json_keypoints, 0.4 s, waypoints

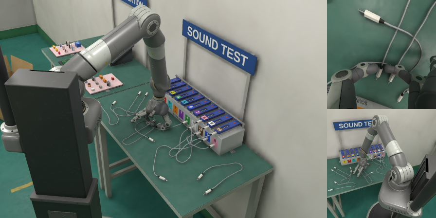R 466 -288 805, 3 7 -100, 30 95 8, 14, tips 0 -20 157, 30 124 157, 0 17 159, -30 125 157. Base. Camera -973 -443 1912, 82 7 -57, 9 -100 1
{"arm": {"points": [463.2, -296.3, 924.2, 461.2, -303.8, 803.2, 471.4, -271.2, 805.9], "thumb": [0.0, -20.1, 157.4], "index": [30.3, 124.2, 156.8], "middle": [0.0, 17.4, 159.5], "ring": [-30.3, 125.0, 156.7]}, "base": [0.0, 0.0, 0.000]}

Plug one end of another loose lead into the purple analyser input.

{"arm": {"points": [458.3, -291.6, 922.3, 455.7, -300.0, 801.1, 466.7, -264.6, 804.2], "thumb": [0.0, -20.4, 158.1], "index": [30.3, 124.4, 156.6], "middle": [0.0, 19.5, 160.4], "ring": [-30.3, 124.9, 156.9]}, "base": [0.1, 0.0, 0.000]}
